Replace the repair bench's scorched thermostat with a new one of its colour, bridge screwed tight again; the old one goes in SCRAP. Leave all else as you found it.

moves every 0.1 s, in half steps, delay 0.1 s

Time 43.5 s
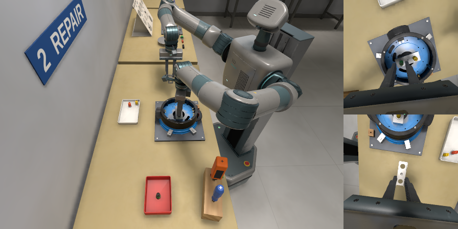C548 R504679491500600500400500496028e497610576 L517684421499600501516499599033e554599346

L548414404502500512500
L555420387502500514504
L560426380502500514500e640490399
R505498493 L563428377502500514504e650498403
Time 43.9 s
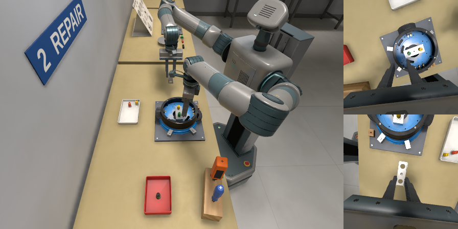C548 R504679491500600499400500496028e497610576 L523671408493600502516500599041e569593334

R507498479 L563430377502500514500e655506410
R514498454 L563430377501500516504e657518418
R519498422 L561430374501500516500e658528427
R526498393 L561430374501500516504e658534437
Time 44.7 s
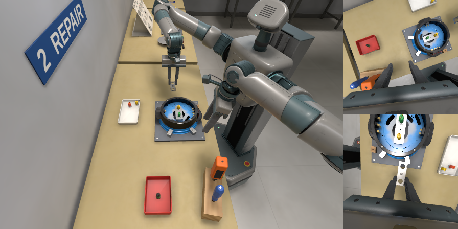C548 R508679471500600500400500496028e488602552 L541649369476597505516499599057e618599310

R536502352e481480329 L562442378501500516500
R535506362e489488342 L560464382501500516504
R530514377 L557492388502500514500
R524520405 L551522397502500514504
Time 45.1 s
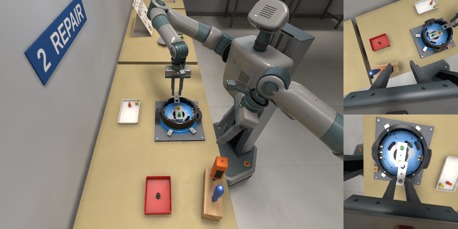C548 R513679448500600501400500496028e484598526 L550640350467594506517499599065e639609306

R517522436 L545546410502500514500
R510516463 L536554429
L529548448499498508500
L517534468
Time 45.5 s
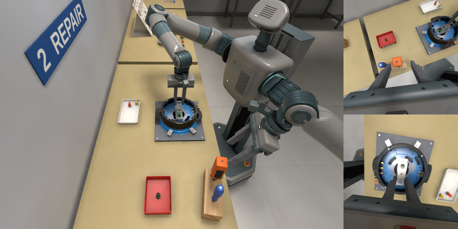C548 R516683435500600500400500496028e484599512 L557645335460591508517499599069e655622305

L511518484
R500500502 L505508495500500502500
hold
hold
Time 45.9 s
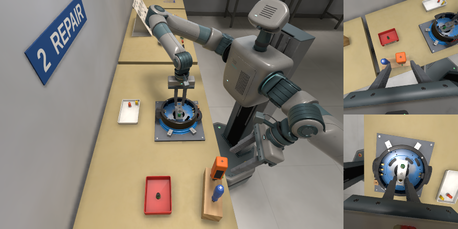C548 R516683434500600500400500496028e483599511 L559650330459591507516500599069e660627306

hold
hold
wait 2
R499498506 L499496506
hold
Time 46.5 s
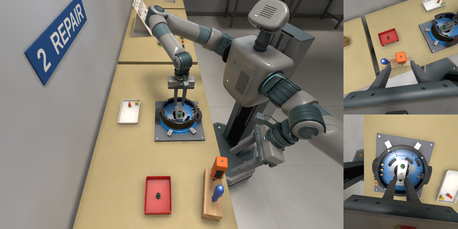C548 R516683434500600500400500496028e483599511 L559650330458591508517499599069e660627306

hold
hold
hold
R502502502502500500500 L495510503
R502508502 L489524504
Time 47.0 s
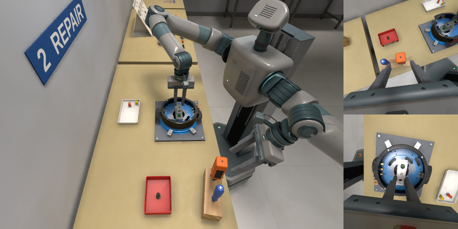C548 R516683434500600500400500496028e483599511 L559650331458591508517499599069e660627306

R502518502 L479552507498502500500
R502526502 L466576509
R501532504 L458594511
R503534505 L453600513
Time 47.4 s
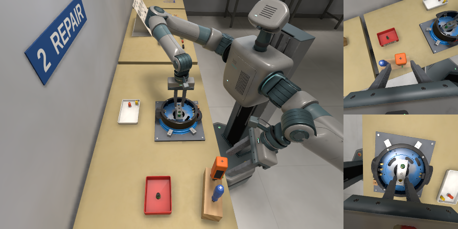C548 R516686434500600501400500496028e483601510 L556656331459591507517500599069e659628306

R502530502 L460590512
R502522502 L468576509
R502514502 L477552506
L485532506
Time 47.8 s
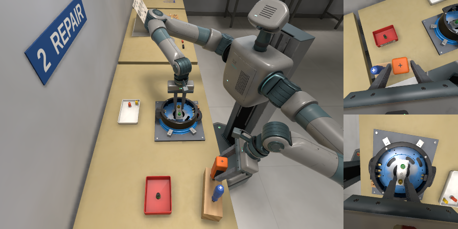C548 R516691434500600501400500496028e482604509 L549671332459591507517500598069e656630305

L493516505
hold
R502498502
L500498502500500500460
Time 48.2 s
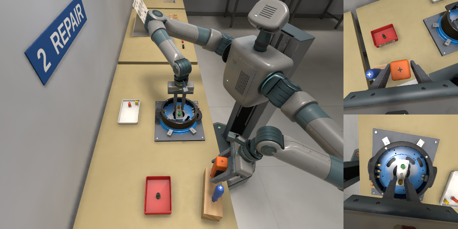C548 R516692434500600501400500496028e482604509 L547675333459591507517500598069e655630304

L500498502500500500460
L500498502500500500460
L502498502500500500490
L502498502500500500490
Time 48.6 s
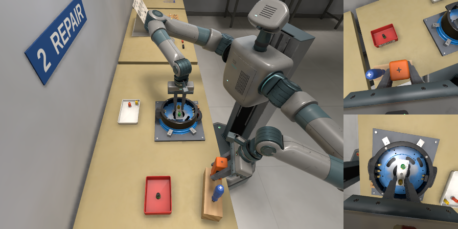C548 R516692434500600501400500496028e482604509 L547675333459591507518500598042e655630304

L502498502500500500490
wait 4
R502502502 L502488502
R502504502500498500517 L501474504e498486500
L502448502
L501422504500498500500
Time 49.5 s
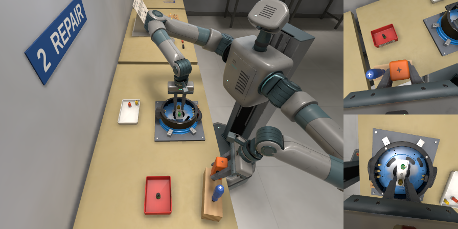C548 R516692434500600501400500496039e482604509 L547675333459591508517500598042e655630304

L501398504500496500500
L501382506500492500500
R502484502 L495384519500488500500
R502464502 L488394539500484500500
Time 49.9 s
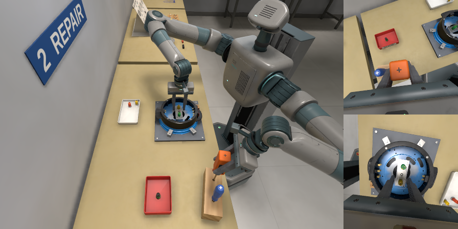C548 R516692434500600501400500495045e482605509 L547662333459591507516500599042e653625304

R500438502494500499500e511464522 L477422569498480502500e439436502
R500422502488498498507 L468450594498478502500e424432504
R497428504476494496500 L461474617500478500500e410426508
R497446504465492492505 L454486630500478500500e393422513
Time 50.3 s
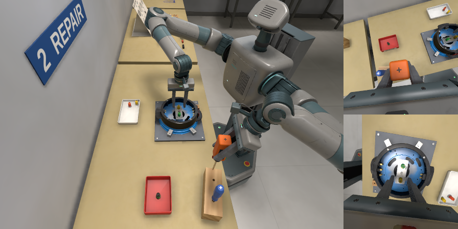C548 R516685434500600499400500495052e483600511 L544649341458591502506500600042e644616304

R495464503455490491500 L451494638502478500500e381416523
R496474501451488488505 L451498640500478500500e371412532
R495478503449486488500 L453500640500478500500e363410544
R497478504449486488505 L455500641500478500500e357410556
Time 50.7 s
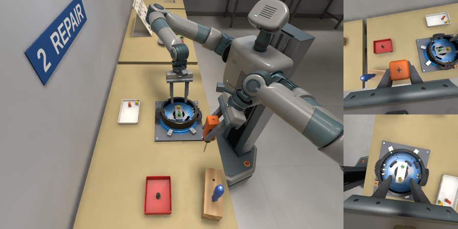C548 R516678434505598479401503490062e482603528 L537647361458591497494500600042e627603307

R497478504447488489500 L455500639502478500500e355412569
R497476504447488489506 L453500640502478500500e353414583
R497474504447488489500 L453500640502478500500e354416598
R497474506447486487505 L453500640500478500500e356422610
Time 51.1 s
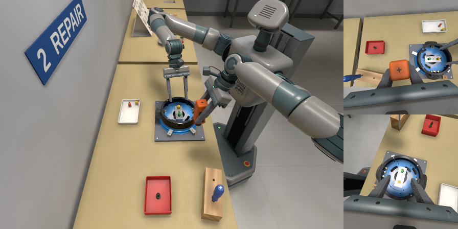C548 R515675434513588454402505481073e483614547 L529648382459591492482500598042e605589317

R497474506447486487500 L453498638500478502500e363428619
R497474506447488487505 L455500639500478502500e370438629
R497472506447488487500 L456506635502480502500e382450629
R499472506447488487505 L459514629502484500500e392464626
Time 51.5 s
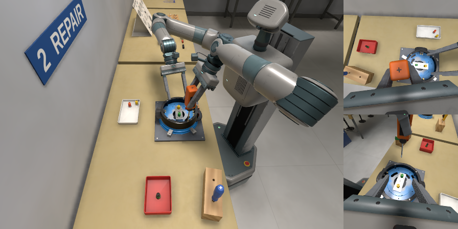C548 R514671435523571433404505472083e487627564 L521648403460591487470501595042e583577335

R499472508449488490500 L463522614502488500500e407480612
R497472504451488490500 L470528596e419492596
R503474482457490491500 L478528571e438504571
R509480457467492493500 L486522548e458506548
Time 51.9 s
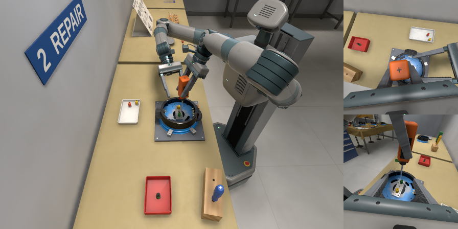C548 R514667436532548419406503465088e492640576 L515651422461591484463501593042e567572354

R516488440 L494514525
R515494434490498498503
R499496445
R480496460
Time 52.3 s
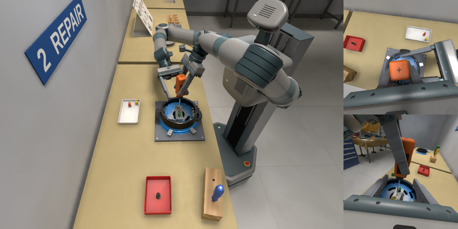C548 R515665429536535414408500461091e490646572 L513655428461591484462500593042e562572360

R477498478
R487498492 L502496502
R502498511
R515498533
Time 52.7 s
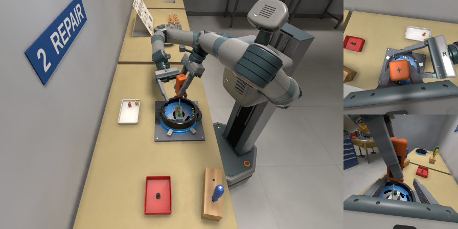C548 R512665424536535414408500461091e488647567 L513655428461591484462500593042e562572360

R514498561
R509498579
R503498567
R501498541
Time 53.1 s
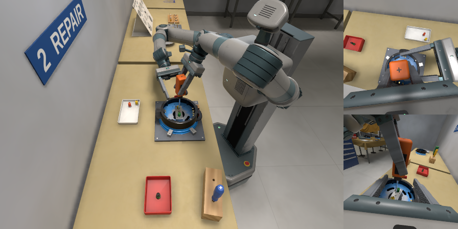C548 R513665432536535413408500462091e492648574 L513655428461591484462500593042e562572360

hold
hold
hold
hold
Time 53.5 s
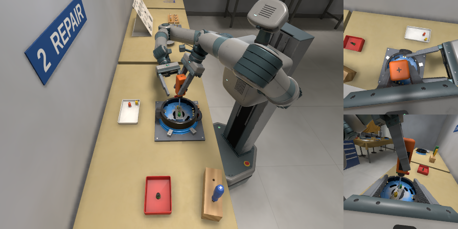C548 R513665437536535414408500461091e495648579 L513655428461591484462500593042e562572360

hold
hold
L505496497
R505498497 L505496495
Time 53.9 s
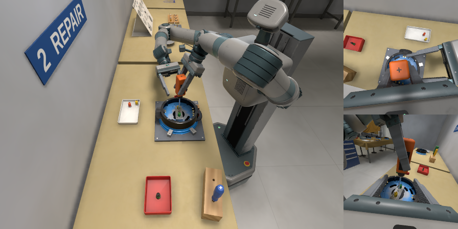C548 R513665437536535414408500461091e496648579 L513655428461591484462500593042e562572360

hold
R505498497
L504498499
hold
hold
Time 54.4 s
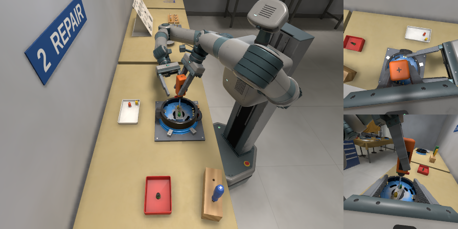C548 R513665437536535414408500461091e495648579 L513655428461591484462500593042e562572360

L504504499
L504512499
L504520499
L504524499
L504522499
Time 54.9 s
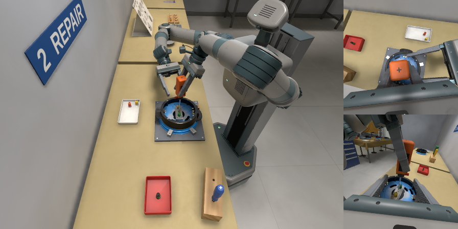C548 R513665437536535414408500461091e495648579 L513657428461591484462500593042e562573360

L504518499
L504514499500498500500
hold
hold
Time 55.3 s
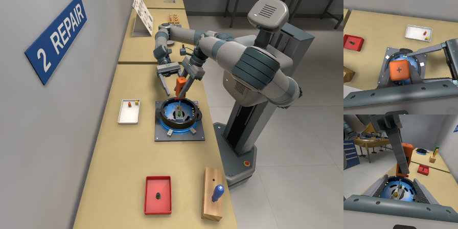C548 R514665437536535414408500461091e495648579 L513658428460590484462500593042e561574360

hold
hold
hold
L502514498
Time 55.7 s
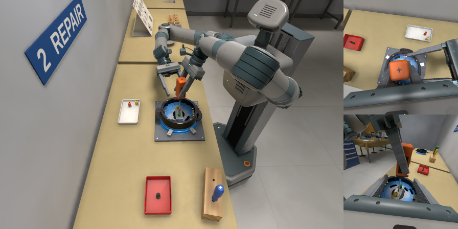C548 R514665437536535414408500461091e495648579 L513659428460590483462500592042e561574360

hold
hold
L502514498
hold
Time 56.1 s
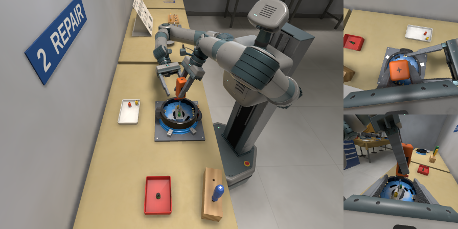C548 R514665437536535414408500461091e495648579 L513659428460590483461500592042e561574360

L504514499
hold
L502514498
L502516500
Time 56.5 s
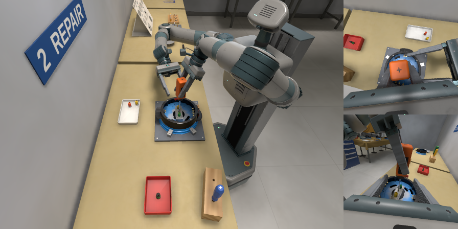C548 R514665437536535414408500461091e495648579 L513659428460590483461500592042e560574360

hold
hold
hold
hold
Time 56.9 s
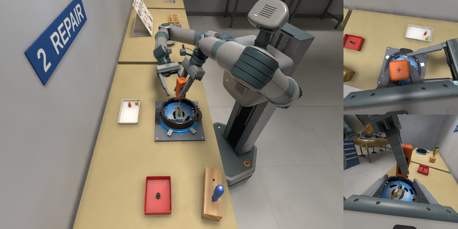C548 R514665437536535414408500461091e495648579 L513659428460590483461500592042e560574360

L502516498
hold
hold
hold
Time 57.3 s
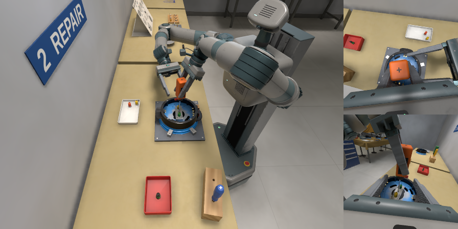C548 R514665437536535414408500461091e495648579 L513659428460590483461500592042e560574360

hold
hold
hold
hold
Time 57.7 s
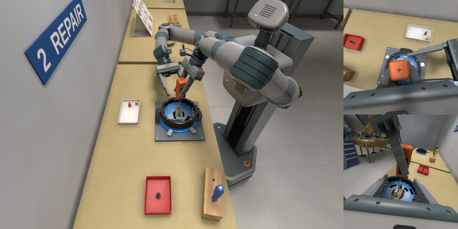C548 R514665437536535414408500461091e495648579 L513659428461590483461500592042e560574360

hold
hold
hold
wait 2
R516498478 L504500499
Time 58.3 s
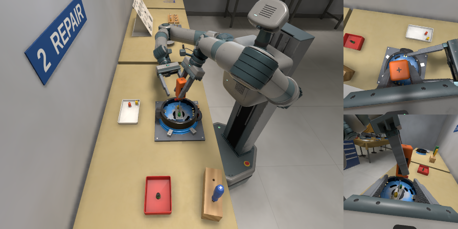C548 R514665437536535414408500461091e495648579 L513659428461590483460500592042e560574361

R527498456498500500500 L504486499
R538498441 L504474499
R542498444e466480448 L504462499
R546496465e477476466 L504460501
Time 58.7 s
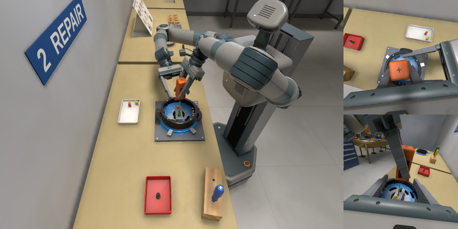C548 R517665431536534413408500461091e492648575 L513659428461591483461500592042e560574360

R550496490
R542496503
R525498508
R499504508
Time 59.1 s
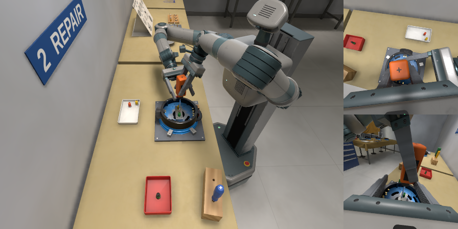C548 R523664428536534413408500462091e490644571 L514655428461591484462500592042e562573360

R470504507
R470502507
hold
hold
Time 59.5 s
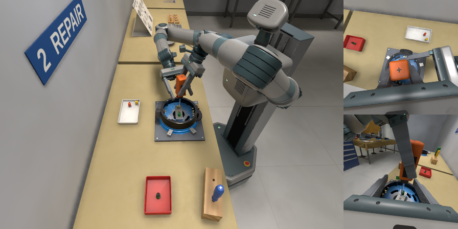C548 R520665430536534413408500461091e491646572 L513655428461591484462500592042e562573360

L506496499
hold
hold
hold
hold
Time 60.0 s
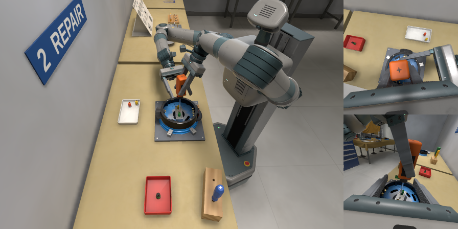C548 R519665430536534413408500461091e491646573 L513655428461591484462500592042e562572360

R494498509 L504492501
R484498522502500502500 L502484498
R469496540508500503500 L505472495e513490496
R462494557513500506500 L506464489500502500500e522486487
R461488567523500510500 L515462470500506500500
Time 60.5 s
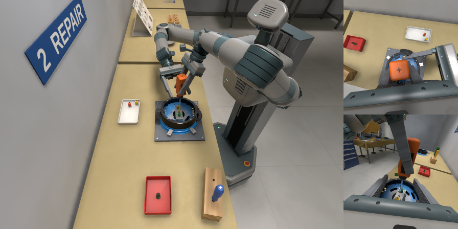C548 R517665433536535414408500461091e493647575 L513653428461591484462500592042e563572360

R464486571532500513500 L523466445500510500500
R468484570540500517500 L534476414500514500500
R470484570543500519500 L542486389500518500500e582534382
R470482570545500520500 L549496374500520500500e598548370
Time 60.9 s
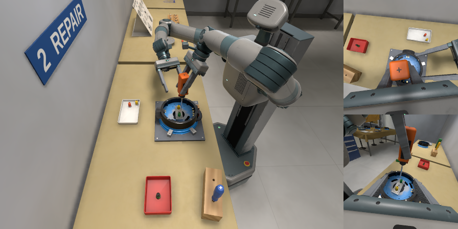C548 R511663443534549420408500461091e496640581 L516648421460591485466500594042e570571352

R470482572547500520500 L552500369500522500500e611558368
R472480572545502520500 L552502367500522500500e622568372
R475480569544502517500 L553502365498522500500e629576379
R479484555534500514500 L553502363498522500500e636584388
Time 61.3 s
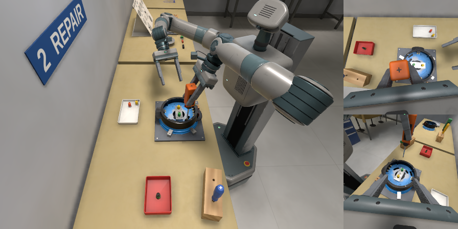C548 R506661454527570434408500461091e497631581 L523648401459591491477500597042e586579331

R485488540527500510500 L555502363498522500500e642588400
R492494523 L555502363500522500500e646592412
R498496512 L554502365500522500500e646594427
L554502365498522500500e644594440
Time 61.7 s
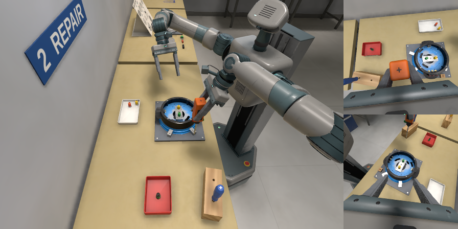C548 R503659462522581446408500462091e496625580 L530649380458591495489500599042e608593314

L553500365498522500500e637592456
L553502365498522500500e631590467
L553502365498522500500e623584478
L552504369498522500500e612578486
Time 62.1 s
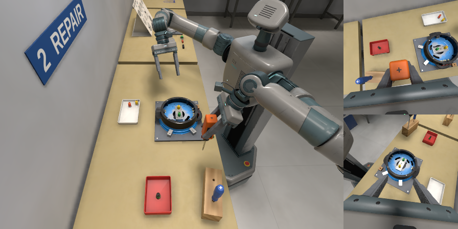C548 R503659462522582447408500462091e496625580 L538650359458591501501500600042e630607306

L551508377498522500500e598568494
L541516395498518500500
L534522418498514500500
L523526449
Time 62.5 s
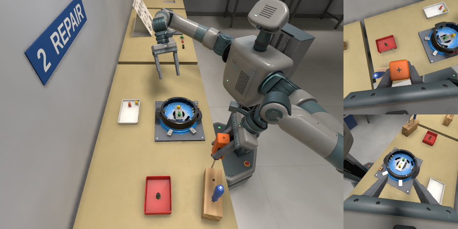C548 R503659462522582447408500462091e496625580 L545651339458591506513500599042e647619304

L513522472
L506514489500502500500
hold
hold
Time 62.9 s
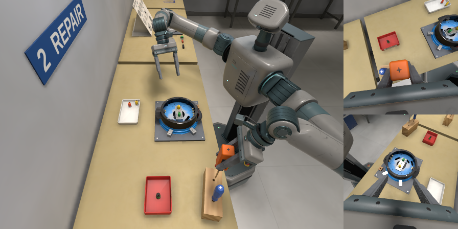C548 R503659462522582447408500462091e496625580 L548655332458591506516500599042e652623304

hold
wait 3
L501496504
R501500504 L501496506
hold
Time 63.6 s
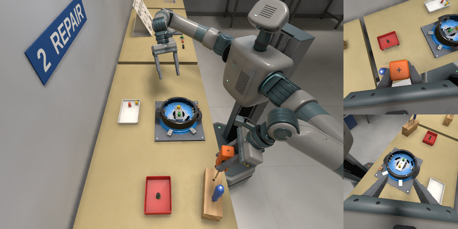C548 R503659462522582447408500462091e496625580 L548656332459591507517500599042e652624304

hold
hold
R502498502
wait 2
L502500502
L500508502
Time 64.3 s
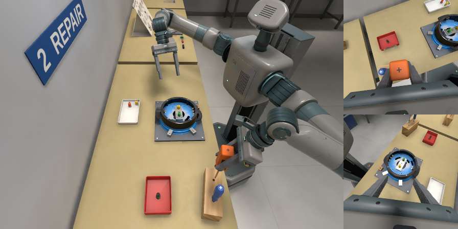C548 R503659462522582447408500462091e496625580 L548656333459591507517500599042e652623304

L500520500498502500500
L500534500
L502552500
L502566502
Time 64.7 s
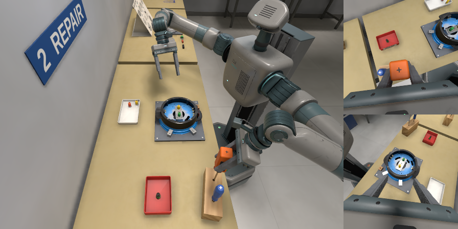C548 R503659462522582447408500462091e496625580 L547660333459591507517501598042e652624304

L504574503
L504574503
L504558501
L502540502
